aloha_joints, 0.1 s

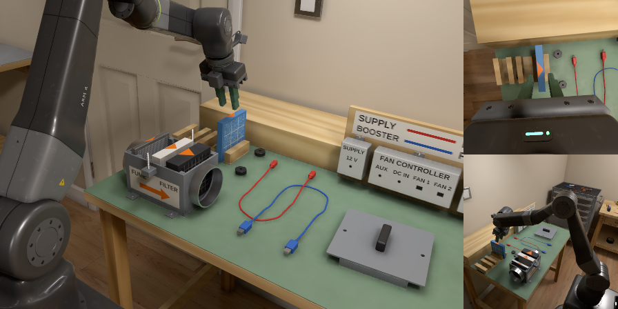R joints -12 40 67 -5 54 14, 706 59 166, 33 0 -94, 1 -100 0, 30. Torso joints 387. Base. Camera -202 -552 588, 74 48 -47, 56 -82 4
[-0.215, 0.700, 1.176, -0.086, 0.935, 0.241, 0.27, 0.387, 0.000, 0.000, 0.000]

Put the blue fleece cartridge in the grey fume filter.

[-0.215, 0.704, 1.178, -0.087, 0.923, 0.243, 0.27, 0.387, 0.000, 0.000, 0.000]
